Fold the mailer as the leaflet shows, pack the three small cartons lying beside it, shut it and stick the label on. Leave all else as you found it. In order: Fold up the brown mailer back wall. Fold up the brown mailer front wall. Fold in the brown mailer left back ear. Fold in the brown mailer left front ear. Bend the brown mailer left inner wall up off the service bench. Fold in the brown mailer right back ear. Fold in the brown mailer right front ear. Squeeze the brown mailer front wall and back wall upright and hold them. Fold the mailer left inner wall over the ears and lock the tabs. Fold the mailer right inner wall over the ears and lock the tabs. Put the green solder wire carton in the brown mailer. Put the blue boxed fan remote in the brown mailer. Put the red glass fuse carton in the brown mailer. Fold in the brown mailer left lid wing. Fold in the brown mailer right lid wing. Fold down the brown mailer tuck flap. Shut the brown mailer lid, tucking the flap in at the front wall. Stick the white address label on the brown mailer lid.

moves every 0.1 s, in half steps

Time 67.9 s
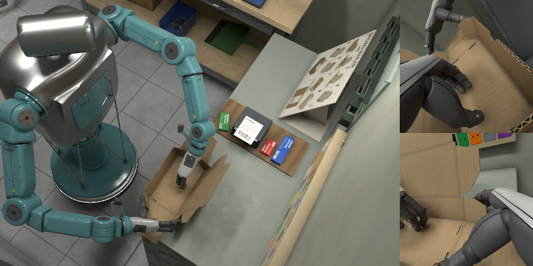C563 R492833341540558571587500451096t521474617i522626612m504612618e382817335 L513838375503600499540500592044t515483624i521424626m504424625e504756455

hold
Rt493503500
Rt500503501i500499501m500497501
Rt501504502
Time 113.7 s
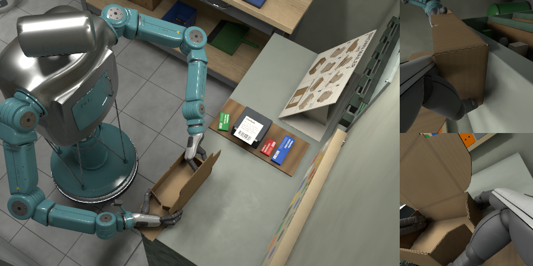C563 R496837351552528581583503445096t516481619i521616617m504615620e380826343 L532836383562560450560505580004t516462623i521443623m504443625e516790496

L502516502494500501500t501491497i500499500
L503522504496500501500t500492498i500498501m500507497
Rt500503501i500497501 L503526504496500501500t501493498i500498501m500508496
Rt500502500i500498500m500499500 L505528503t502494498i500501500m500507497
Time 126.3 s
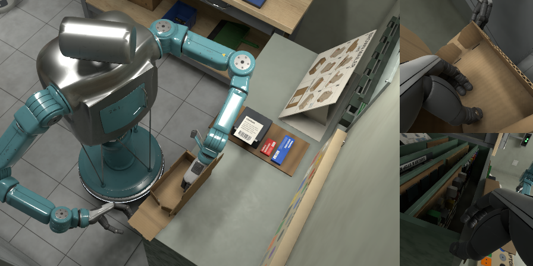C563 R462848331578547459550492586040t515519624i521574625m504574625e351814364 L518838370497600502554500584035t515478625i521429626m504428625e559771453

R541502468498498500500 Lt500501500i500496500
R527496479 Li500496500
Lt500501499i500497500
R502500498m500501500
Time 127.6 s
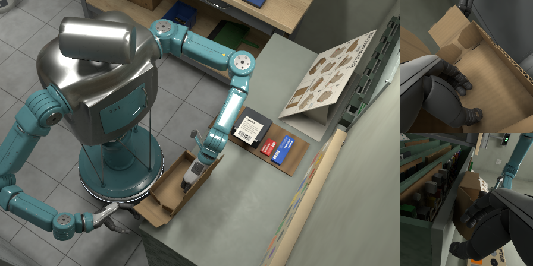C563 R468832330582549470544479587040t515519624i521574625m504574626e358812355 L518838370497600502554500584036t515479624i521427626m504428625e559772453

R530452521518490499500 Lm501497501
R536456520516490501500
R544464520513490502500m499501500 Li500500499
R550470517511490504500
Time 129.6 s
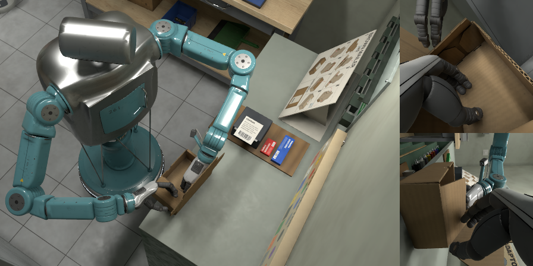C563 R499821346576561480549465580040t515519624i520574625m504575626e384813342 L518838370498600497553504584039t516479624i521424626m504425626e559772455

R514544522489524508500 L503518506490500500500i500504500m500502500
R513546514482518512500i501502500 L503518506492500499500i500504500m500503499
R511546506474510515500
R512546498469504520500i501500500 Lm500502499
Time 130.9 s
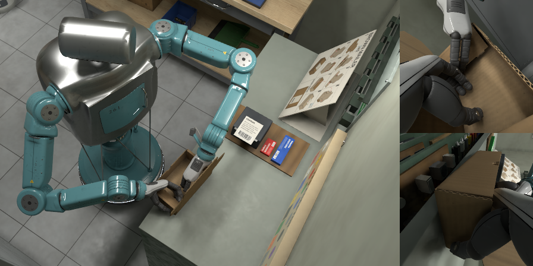C563 R502836348561563452563498578038t514520624i521575625m504571625e390818344 L518837370499600492553507584036t516479624i521428626m504427625e560772457

R503504495498500500500t504530491i499482495m501492497
R505504493t505535488i499478494m501490497
R505502495498500498500i500484495m500493497
R504500497t505531487i500484495m500492498
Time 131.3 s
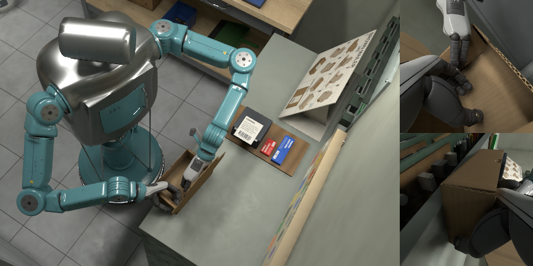C563 R502836346561563451563500577018t515530622i520565623m505562622e390817344 L518837370499600492553507584039t514481625i521428626m504427625e560772457

R501500496i500482495m500493499
R503500495t504530488m500493499 Lt499502500
R503500493498498498500t504531487i499481494m500492498 Lt499501500
R503498495t504531487i499483494m500492498
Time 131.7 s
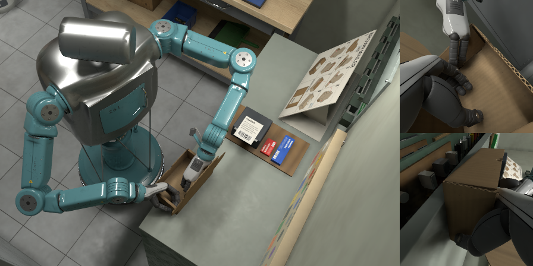C563 R502836345561562450563500578006t515537622i521557622m505558622e389817344 L518837370499600492553507584040t514482625i521428626m504427625e560772457

Rm500492497 Lt499499500
R504496499502500500500i500487495m500491497 Lt500498501
R504494499t504527487
R504494497 Lt500498501
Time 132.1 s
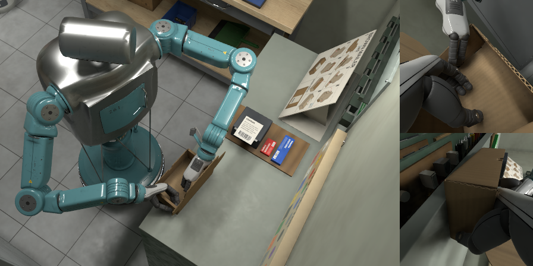C563 R502836345561562450563500578003t515538622i520556623m504557623e389817343 L518837370499600492553507584039t514481625i521428626m504427625e560772457

Rt504529486i500485494m501489495 Lt500497500
R502494498500500498500
Lt501497500
Lt501496500
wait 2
Lt501495500
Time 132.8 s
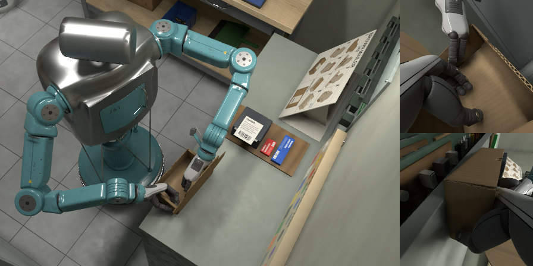C563 R502835345561562450563500578003t516539622i521557623m505557623e389816343 L518837370499600493553507584038t514481625i521428626m504427625e560772457

Rt502528486m500487494
R502500498502500498500t501523490i499488496m500490496 L498522502t501495499
R502506498505500493500t500516494i500493498m499492497 Lt501495499
R499510496506500491500t500513496i500496499m499493497 Lt501495499
R497514496504500491500t500510497i500499499m499494497 Lt502494500
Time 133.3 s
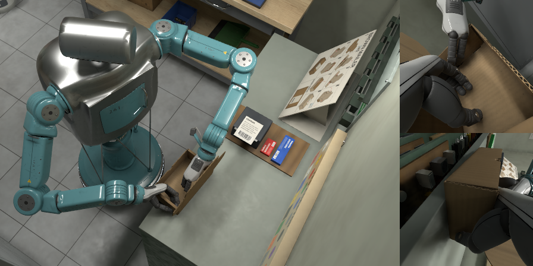C563 R502836345564560452563495578004t515537623i521556624m504557624e388817344 L518837371500600493553506584037t514480624i521428626m504427625e560772457

R499520496503502493500t500505499i500503501m500496498
R497524494503502495500i500502501
R497528494
R497530494500498498500t501508498i500496499m500494498
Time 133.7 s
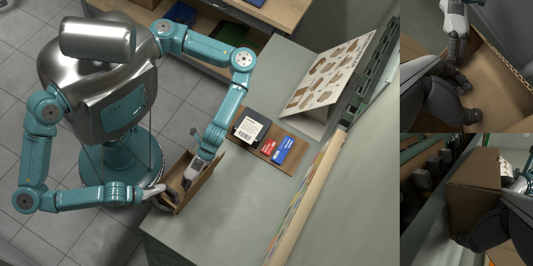C563 R502836345565559453564491577007t513536623i521559625m504557624e386818345 L518837371500600492553507584036t514479624i521428626m504427625e560772457

R497532494t503508498m500497500 Lt503495500
R497534494
R497534494 Lt504495500
R497534494i500499499
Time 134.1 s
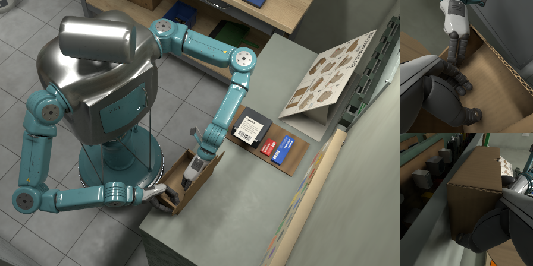C563 R502837345565560453564491576006t513536624i521556624m504558625e386818345 L518837371500600492553507584036t514479624i521428626m504427625e560772457

Rt503507498m500497499
hold
Lt504495500
Rt503509498i499498500 L498518498t505497500i500498500m500498500
R497526494t504514495i499494498m501495498 L491494494
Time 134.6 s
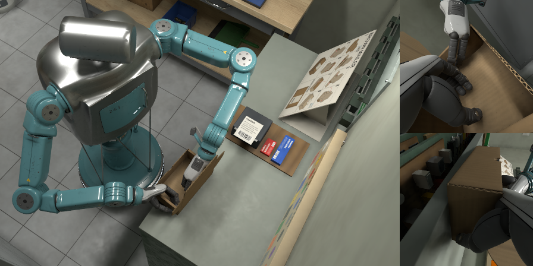C563 R502837345565560453564491576006t512537624i521557624m504558625e386818345 L519837371500600493553507584037t515479624i521427626m504427625e560772457

R497518494t504516495i499493498 L482464489
R497510494t504516494i500492497m501493497 L477436486t503499500e497464494
R497504496 L478424492t498503500e498456498
R500502498 L479426498t497504500e496456499
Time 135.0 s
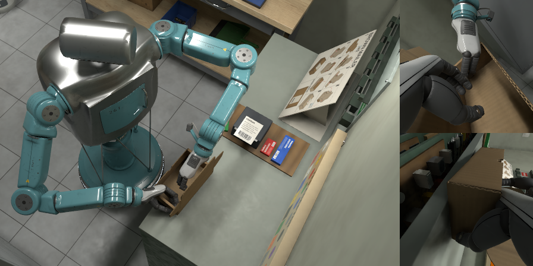C563 R502836344565560454563491577004t514538623i521557624m505558625e386817344 L514825369498600492554508584037t518478624i521426626m504426625e560766455

R500504498m500494498 L482428501e496460503
R500506488498502498500 L496440523t498502500e504468524
R500506476498506498500t503513495i499493498 L515458548e516482552
R500504465498510498500t503515494i499492497 L528470562500498502500e519488568
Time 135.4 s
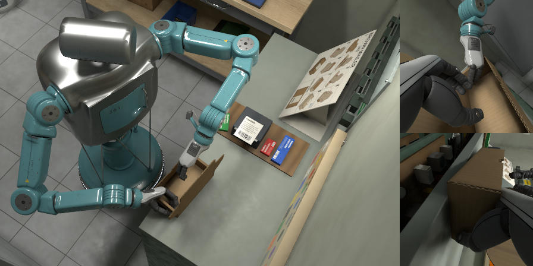C563 R502836341565559451565491575005t514538623i521557624m504558625e386817344 L514813375498600491553508584039t516480624i521426626m504425625e561759461

R499506464500510500500 L532476563502494502500
R499506464500510500500 L536480562504490501500
R502506465498510498500 L540486562504488501500
R502506465498510498500 L544490561504486499500
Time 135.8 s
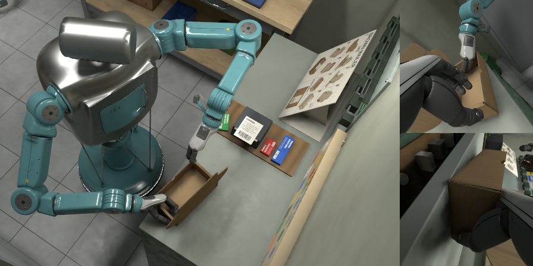C563 R502836334561559447570491570004t514538623i521557624m504557625e386816344 L522809389498600493547507588040t515480624i521426626m504425625e564758476

R499506464498510500500 L544490561504484499500
R499506462498510500500 L544492561504482499500e497496574
R499506464500508498500t501515495 L544494559504482501500
R500504476500506498500 L529496537504488499500
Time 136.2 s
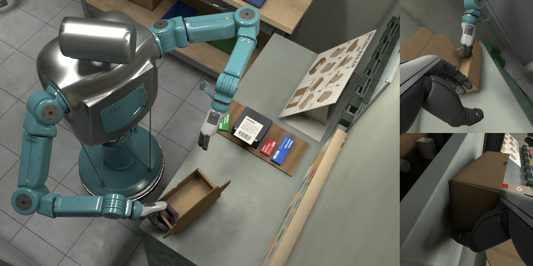C563 R501836327557559444575491566004t515537623i521557624m504557625e387816344 L531807401499600495535505593040t515480624i521426626m504425625e563758492

L511498514
L500500500502500500500
hold
hold
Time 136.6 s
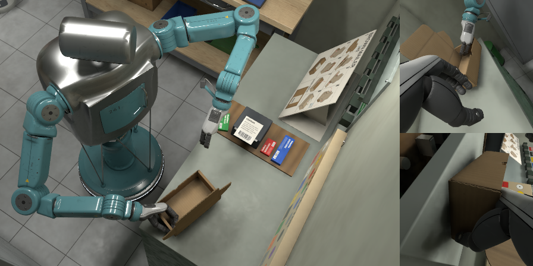C563 R501836326557559443575491565004t514537624i521557624m504557625e387816344 L531807402500600496535504594040t515480624i521426626m504425625e563758494

Rt500509497i500495498m500497499 L522508530502494500500t500505500i500496500m500496500
Rt500501500i500499500m500499500 L540514564502488500500t500510500i500490500m500490500
R500502500t500499500i500501500m500501500 L550516582502484500500t500515500i500485500m500485500
R500500500t500499500i500502500m500502500 L550516580504486499500t500518500i500483500m500483500
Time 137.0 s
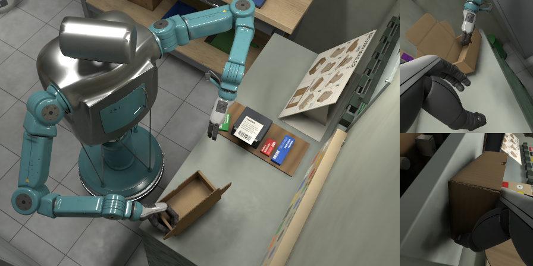C563 R501836326557560443575491565007t514535624i521558625m504558625e387816344 L539810415500600497527503596062t515491625i521414626m504414625e560762507

R497490505t500498500i500502500m500503500 L546520573504486501500t500519500i500482500m500482500
R492474512t500498500i500503500m500503500 L541524570504488501500t500516499i500488500m500485500
R484454521t500491500i500508501m500509500 L541528568504488499500t500509499i500492499
R477442529t501490500i500509501m500509500 L538532564504488499500i500497499
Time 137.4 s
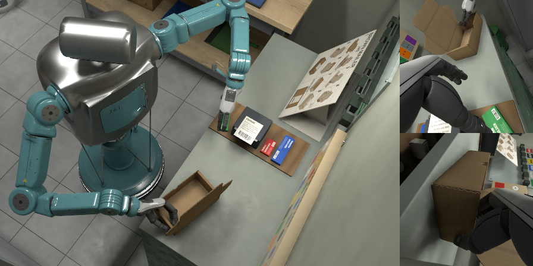C563 R499829329557559443575491565018t514531624i521564625m504564625e385815343 L548815430500600499518501598096t515509624i521398626m504397625e553768523

R471440530 L529546547502492500500
R468444522 L518560529502494500500
R464466501498500500500 L508544513
R459488479498502500500
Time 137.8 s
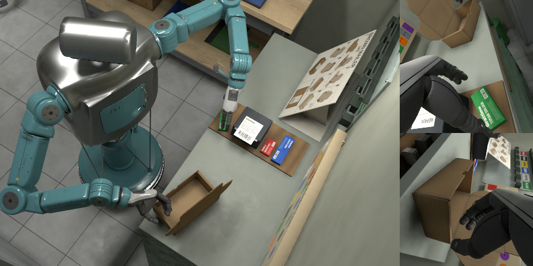C563 R492820332557558442575492565029t515525624i521569626m504569625e379810342 L551824435500600500514500599096t515509624i521400626m504397625e549771530

R455500468500504502500
R455502464500504502500
R457504463498504502500
R459502467498504500500
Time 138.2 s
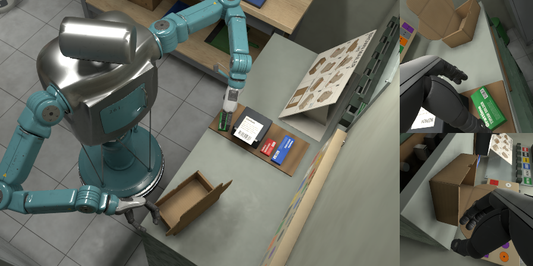C563 R482820324554559440577493563029t515524624i521569626m504569625e370803342 L551824435500600500514500599096t515509624i521400626m504397625e549771530

R474502480
R490500492
hold
hold
hold
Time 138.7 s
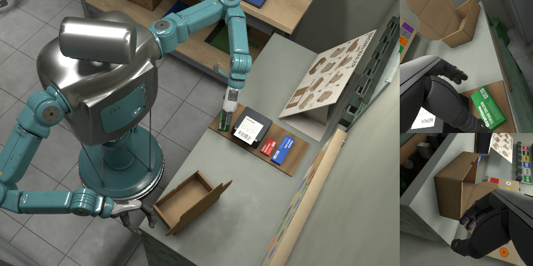C563 R480820322554559440578493563029t515524624i521569626m504569625e366801342 L551824435500600500514500599096t515509624i521400626m504397625e549771529

L498528500
L496556501
L496564501500498500500
L498552500
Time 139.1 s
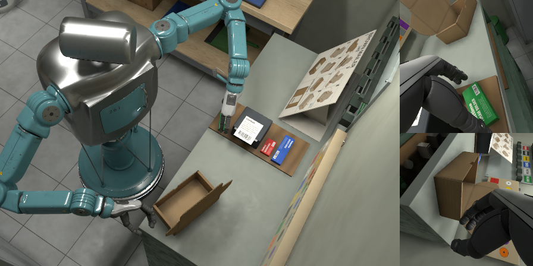C563 R480820322554559440578493563029t515524624i521569626m504569625e366801342 L551833435500600500514500599096t515509624i521400626m504397625e550772529

L498530500
hold
hold
hold
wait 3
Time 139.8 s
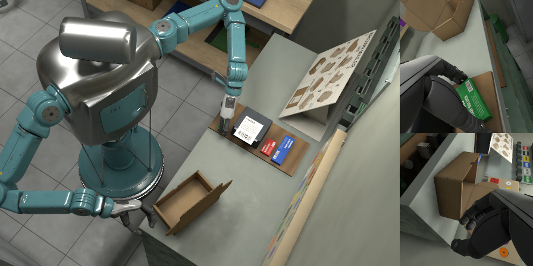C563 R480820322554559440578493563029t515524624i521569626m504569625e366801342 L550836435500600500513500599096t515509624i521400626m504397625e550772528

L500498500
hold
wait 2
Lt500493501i500502500m500505500
Lt500487501i500507500m500511500
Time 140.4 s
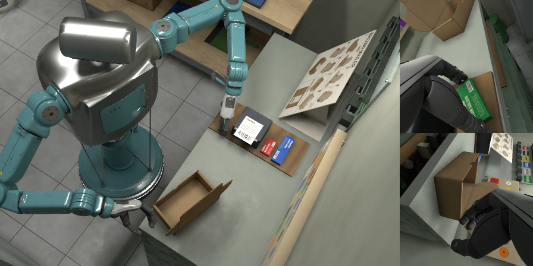C563 R480820322554559440578493563029t515524624i521569626m504569625e366801342 L550836435500600500513500599094t515508624i521401626m504397625e550772528

Lt500487500i500507499m500512500
Lt500490500m500511500
Lt500504500i500495499m500505500
Lt500498500i500498500m500501500
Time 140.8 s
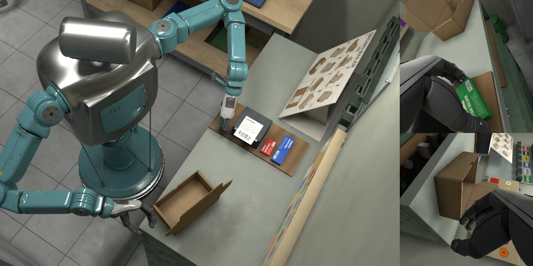C563 R480820322554559440578493563029t515524624i521569626m504569625e366801342 L550836435500600500513500599078t516500625i521406625m504408625e550772528

Lt500493501i500501501
Lt500489501i500504501
Li500504501m500502500
Lt499494500m500505500
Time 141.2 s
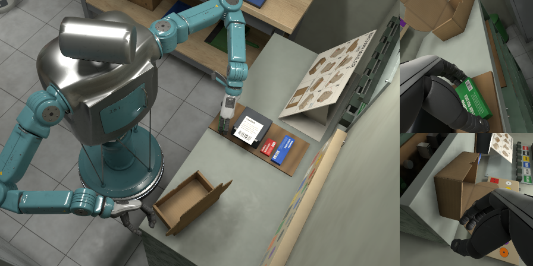C563 R480820322554559440578493563029t515524624i521569626m504569625e366801342 L550836435500600500513500599076t516497625i521406626m504406625e550772528

Lt499495500
hold
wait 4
L500468500
L500436500
